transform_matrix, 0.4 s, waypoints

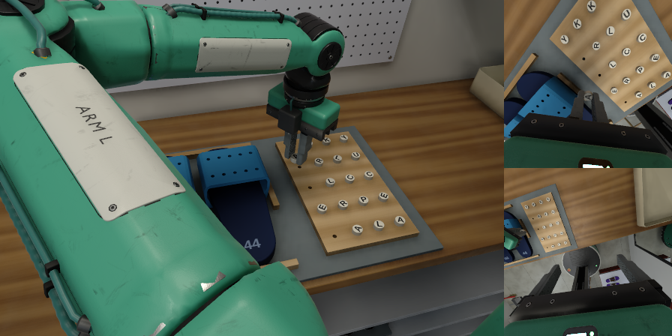R 488 -187 400, 0 0 -100, 0 -100 0, 110. L 570 135 110, 0 0 -100, -76 -65 0, 15. Camera 75 304 565, 71 -13 -69, -15 -99 3
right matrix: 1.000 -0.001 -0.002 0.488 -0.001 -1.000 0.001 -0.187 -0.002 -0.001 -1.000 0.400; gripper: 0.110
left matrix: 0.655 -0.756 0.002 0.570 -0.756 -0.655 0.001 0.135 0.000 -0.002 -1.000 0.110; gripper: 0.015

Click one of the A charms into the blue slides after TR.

right matrix: 1.000 -0.001 -0.001 0.488 -0.001 -1.000 0.000 -0.186 -0.001 0.000 -1.000 0.400
left matrix: 0.367 -0.930 -0.005 0.587 -0.930 -0.367 0.002 0.282 -0.003 0.004 -1.000 0.139; gripper: 0.000
